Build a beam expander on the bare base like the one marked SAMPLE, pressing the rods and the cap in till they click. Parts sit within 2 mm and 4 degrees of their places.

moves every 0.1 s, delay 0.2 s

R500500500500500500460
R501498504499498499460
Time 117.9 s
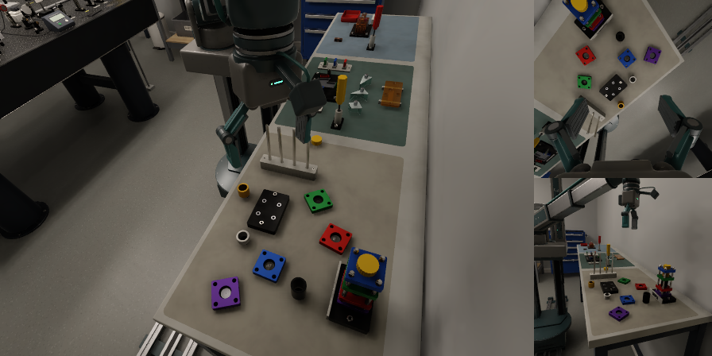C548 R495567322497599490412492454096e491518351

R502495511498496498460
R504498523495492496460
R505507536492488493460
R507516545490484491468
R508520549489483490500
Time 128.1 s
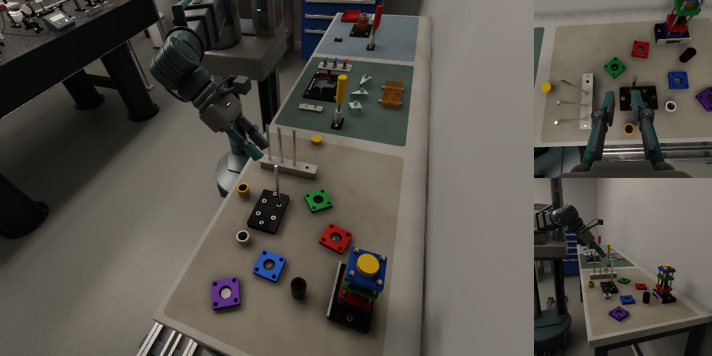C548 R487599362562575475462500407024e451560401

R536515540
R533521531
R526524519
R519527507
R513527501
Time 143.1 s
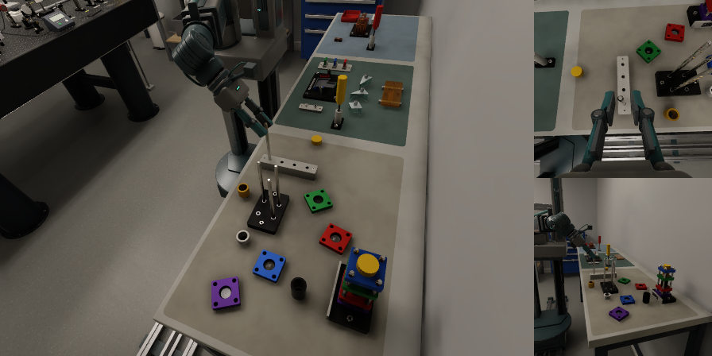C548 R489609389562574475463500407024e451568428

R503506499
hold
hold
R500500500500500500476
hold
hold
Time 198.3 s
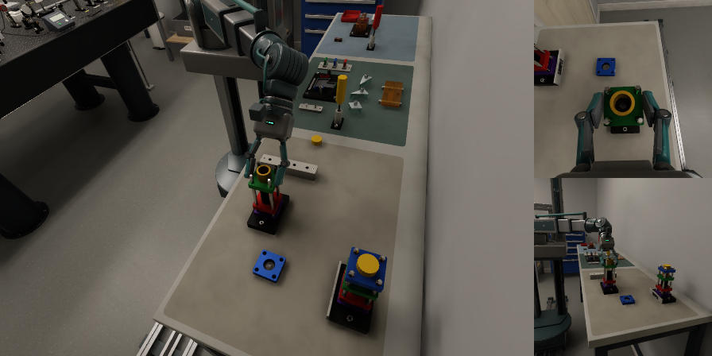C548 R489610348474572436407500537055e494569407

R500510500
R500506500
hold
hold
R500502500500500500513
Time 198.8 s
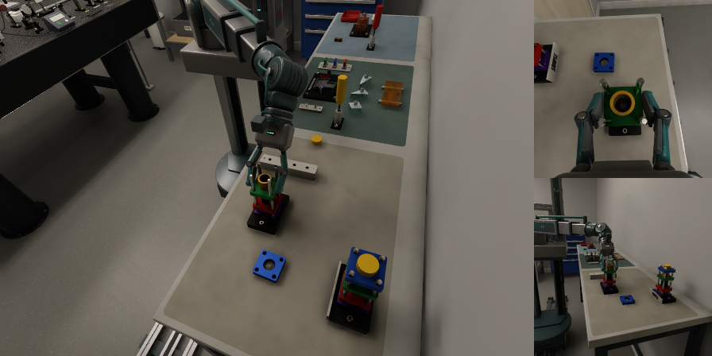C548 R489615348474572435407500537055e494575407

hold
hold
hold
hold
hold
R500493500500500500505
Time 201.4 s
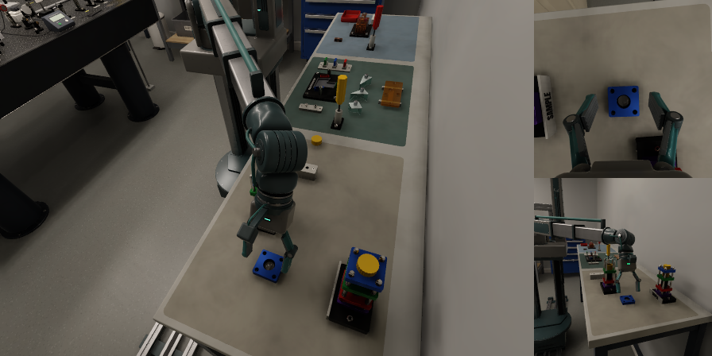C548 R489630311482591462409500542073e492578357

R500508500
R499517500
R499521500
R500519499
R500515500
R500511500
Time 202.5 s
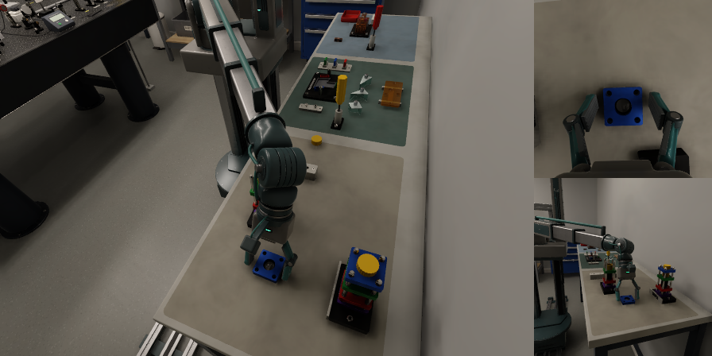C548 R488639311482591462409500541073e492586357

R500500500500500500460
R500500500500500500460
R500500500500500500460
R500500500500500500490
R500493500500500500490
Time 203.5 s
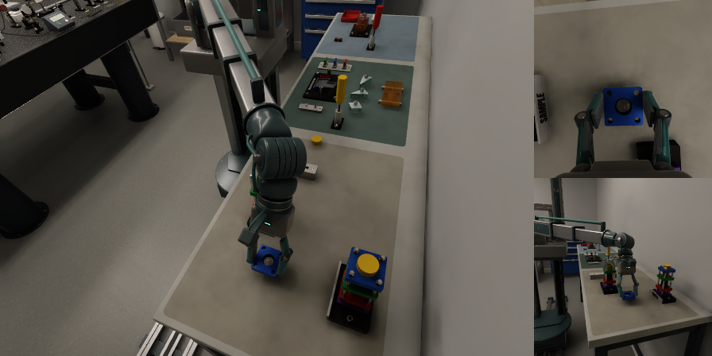C548 R488632312482591462409500541055e492581357

R500439520
R499444528
R499453538500499500500
R499464547
R499476555500498500500
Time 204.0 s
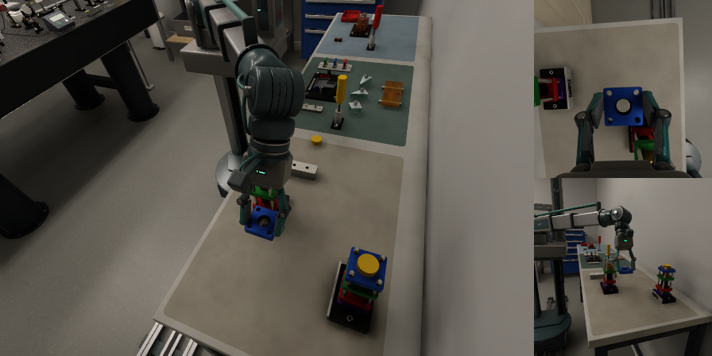C548 R489605320483591461408500539055e491558364

R499484558
R498493552
R499502538
R500507521
R500506508
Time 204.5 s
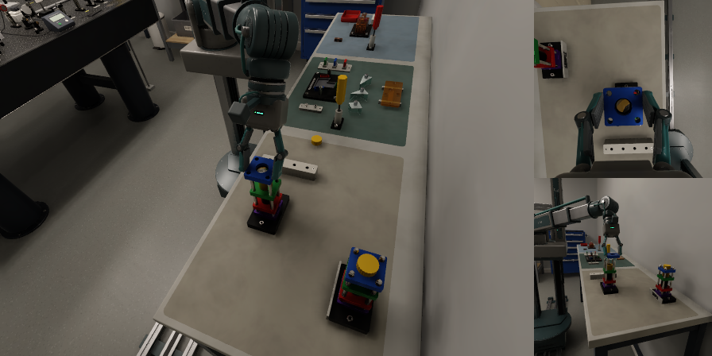C548 R489596343484590460407500538055e490549387

R500503502
hold
hold
hold
R500503500500499500500
R500506500
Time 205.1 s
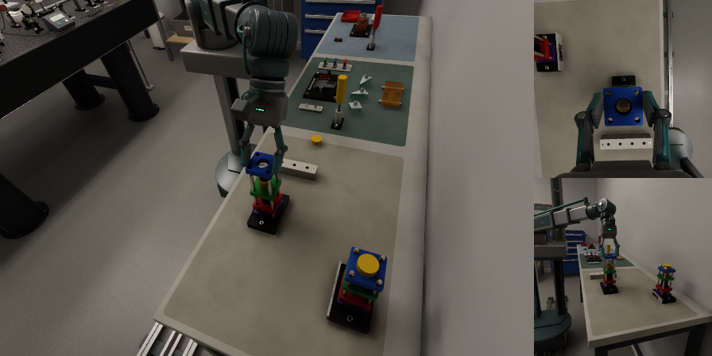C548 R489598347484591461407500538055e490551392

R500508500
R500507500
R500506500
R500507500
R500511500
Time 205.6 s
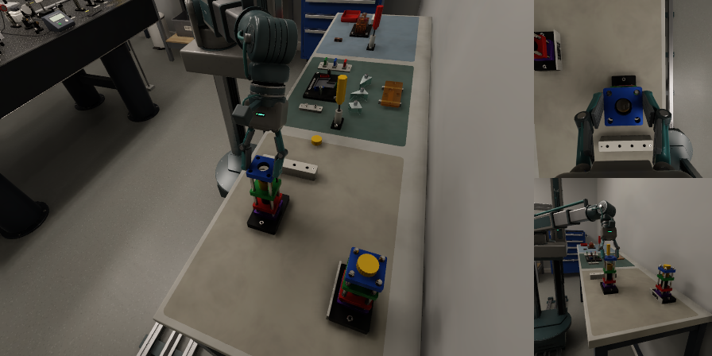C548 R489601347484591461407500537055e490553392

R500514500
R500514500
R500511500
R500506500
hold
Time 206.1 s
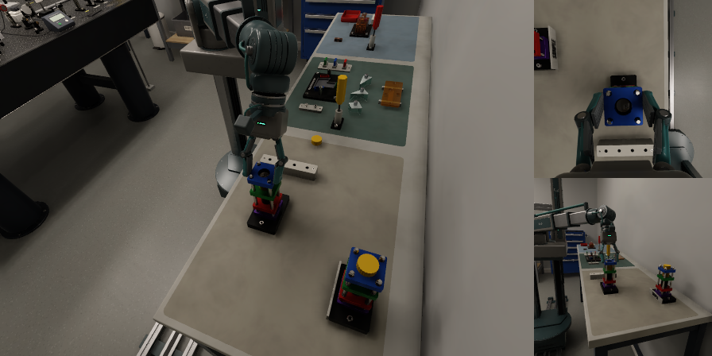C548 R489606346484591461407500537055e490557392

hold
R500502500500500500513
hold
hold
hold
R501495503
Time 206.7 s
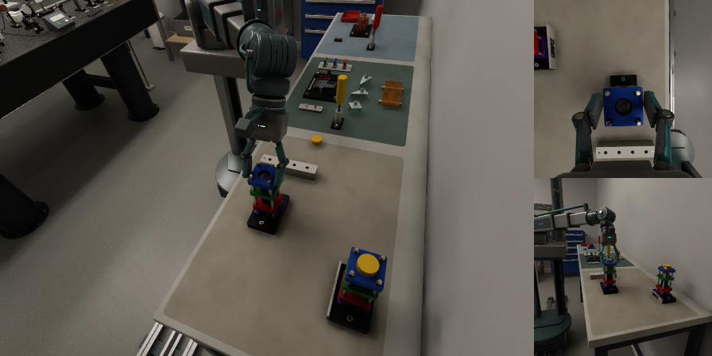C548 R489607346484591461407500537064e490558393

R503487508499499500500
R506482519498498500500
R509484533497496501500
R512494545496494501500
R513506552495493501500
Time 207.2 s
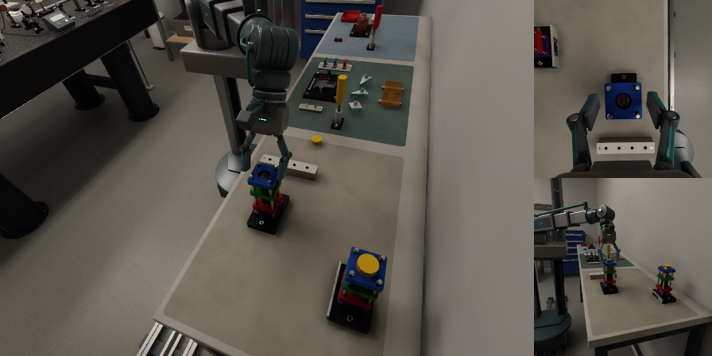C548 R490603349485590459407500536068e490556396

R514516554494493501481
R516522554494492501500
R520524552494492501500
R523525550494492501500
R527525548494493501500
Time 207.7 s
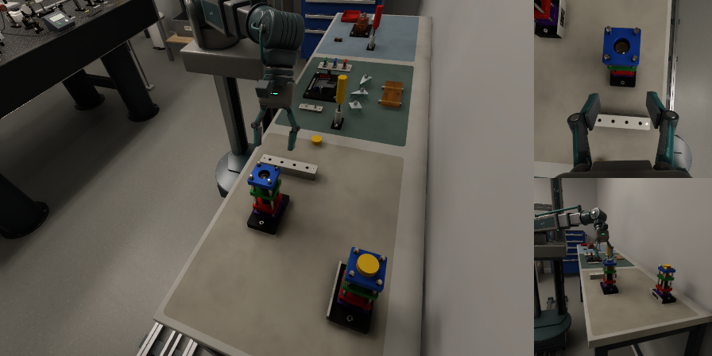C548 R496606371488586451403501526063e493560421

R530525546494493501500
R533525545494493501500
R535525544495492501500
R536524542495492501500
R536523539495492500500
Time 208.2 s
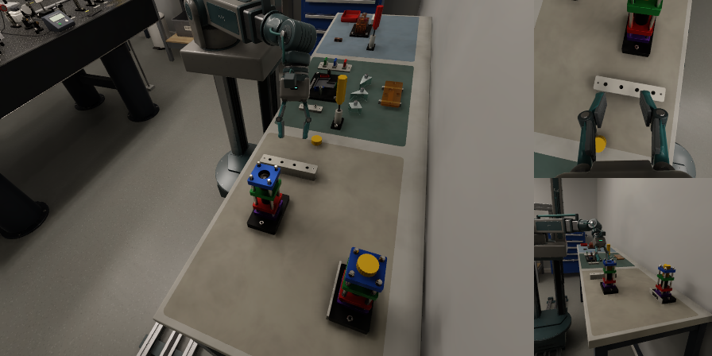C548 R509617392492581442401501515049e500572446

R532520534495494500500
R525516526497495500500
R516510517498497500500
R508505508
hold
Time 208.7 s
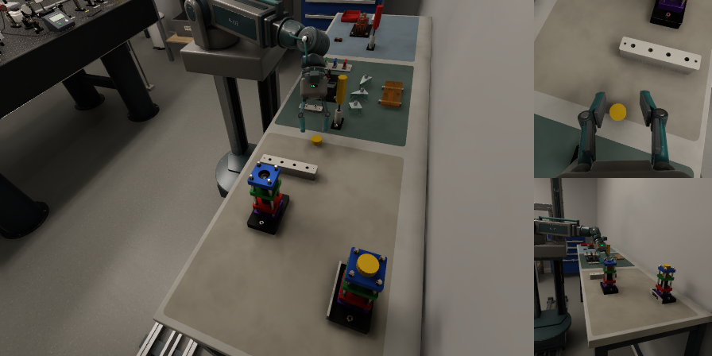C548 R524627408497576435400500505049e508582463

hold
hold
R500509500
R500517500
R500521500
R500519500
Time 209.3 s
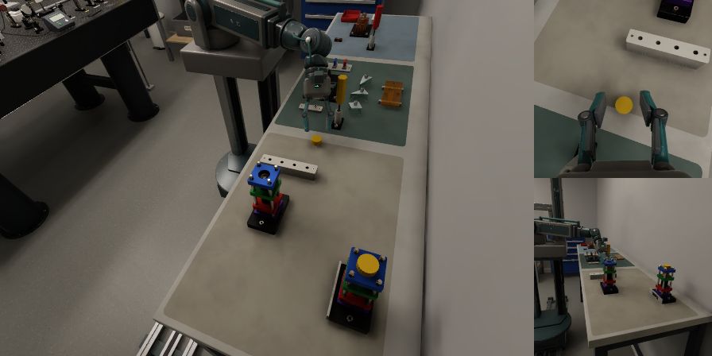C548 R526629410498575434400500503049e510584465

R500515500
R500510500
R500506500
hold
hold
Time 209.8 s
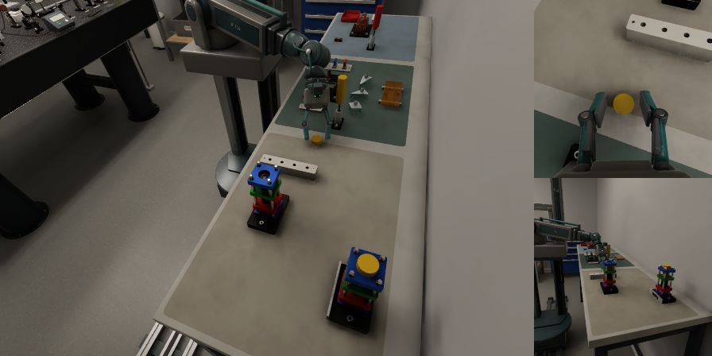C548 R526636410498575434400500503049e510590465

R500500500500500500460
R500500500500500500460
R500500500500500500460
R500500500500500500460
hold
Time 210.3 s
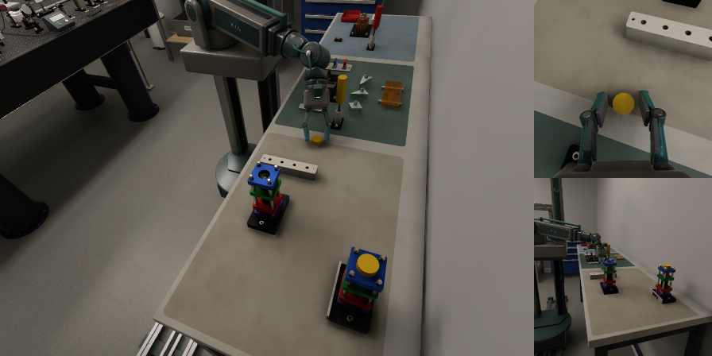C548 R526637410498575434400500503041e510591465

hold
R499498500
R498490497
R495480492500502500500
R488471479500504500500
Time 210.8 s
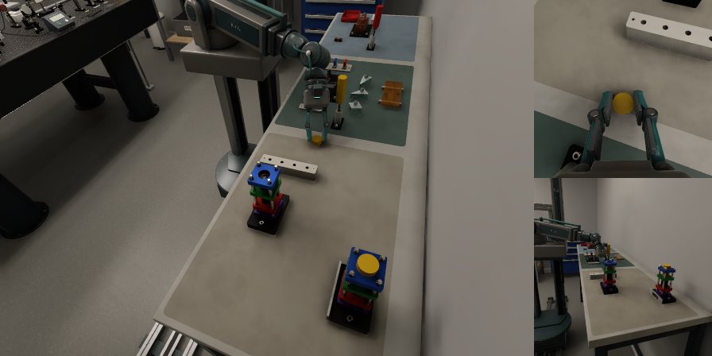C548 R526637410498575434400500503030e510591465

R482465466500506500500
R476463456500507500500
R474464453500507500500
R473465452499508500500
R473465452499508501500
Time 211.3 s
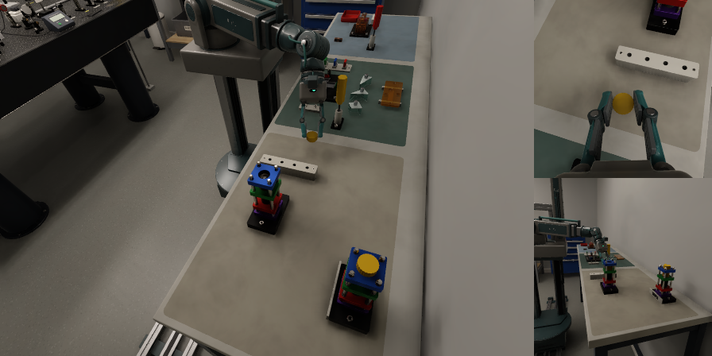C548 R520624400494576435400500509030e507581456

R473465452499508501500
R473465452500508501500
R473465452500508500500
R473466452499508500500
R473467451499507500500
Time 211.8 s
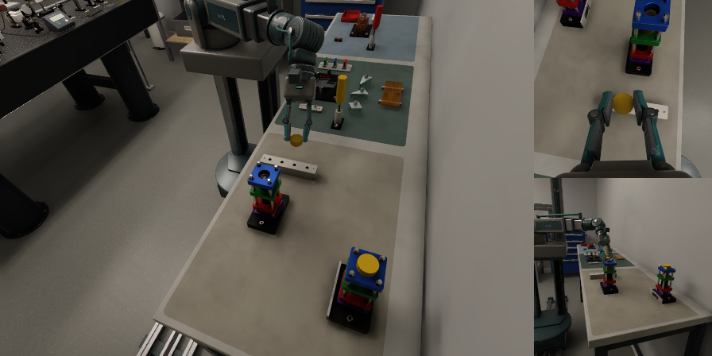C548 R507609379486576436402500521030e502568436

R473470451499507501500
R473475451500507501500
R474484454500507500500
R481497466500506500500
R489508480
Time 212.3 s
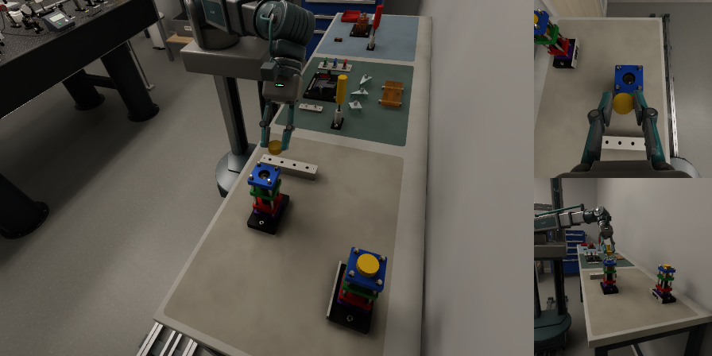C548 R495595357479576438405500532030e496556415

R496510492
hold
hold
hold
hold
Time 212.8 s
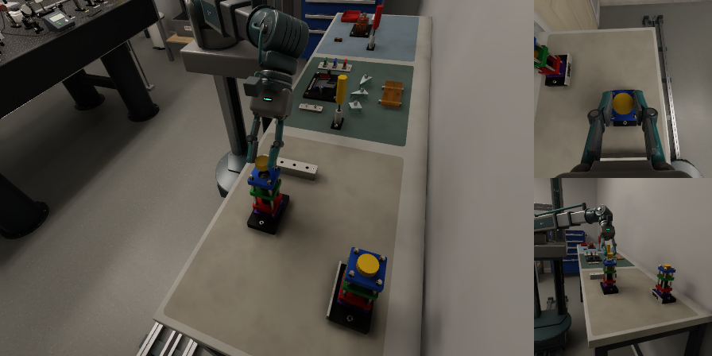C548 R489596348476576439407500537030e494556406

R500506500
R500511500
R500513500
R500510500
R500507500
R500506500
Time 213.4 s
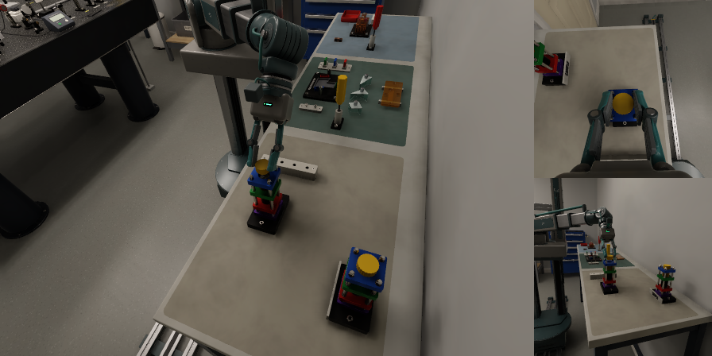C548 R489599348476576439407500537030e494559406

R500506500
R500505500
hold
hold
hold
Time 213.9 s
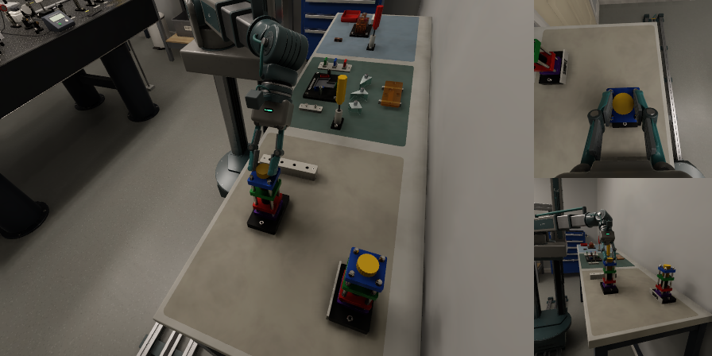C548 R489602348476576439407500537030e494562406

R500504500
R500508499
R500510499
R500512499
hold
hold
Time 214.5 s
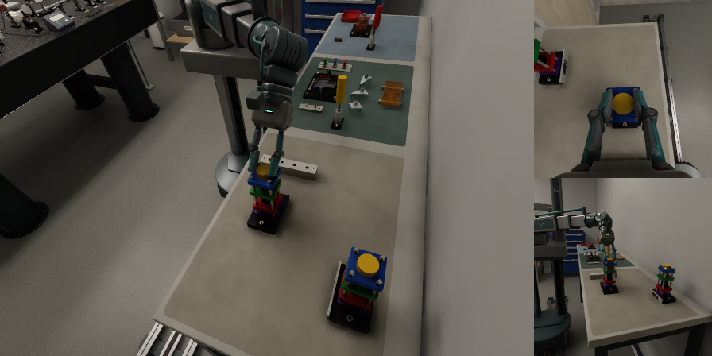C548 R489602348476575438407500537031e494563406

R499508499
R500506499
R500505499
hold
hold
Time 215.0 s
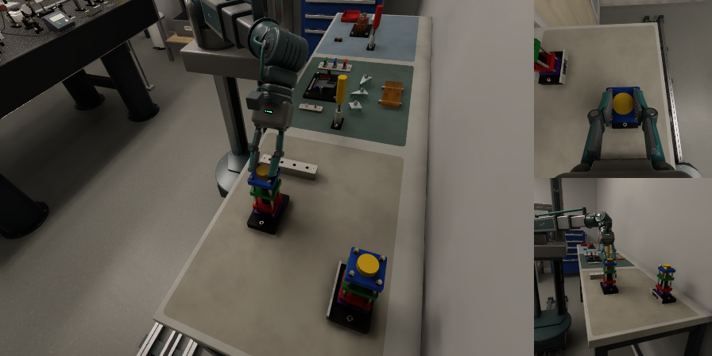C548 R489602348476575438407500537031e494563406

R500501499500500500500
hold
hold
hold
R500500500
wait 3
R500500500500500500519
hold
hold
